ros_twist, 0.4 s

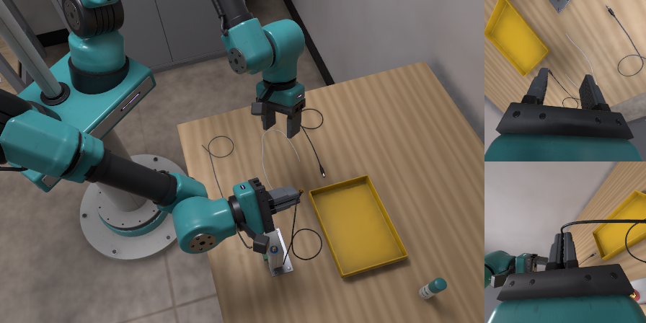R 786 19 236, 58 81 -3, 50 -39 -77, 2. L 670 169 200, 26 -32 -91, -96 0 -28, 55. Camera 931 -278 939, -33 38 -87, 81 58 -6

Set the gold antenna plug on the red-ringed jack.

right_twist: {linear: {x: -0.029, y: -0.049, z: -0.018}, angular: {x: -0.87, y: -0.76, z: 0.82}}
right_gripper: {position: 0.000}
left_twist: {linear: {x: 0.056, y: -0.120, z: -0.061}, angular: {x: -0.38, y: 0.40, z: 0.72}}
left_gripper: {position: 0.048}
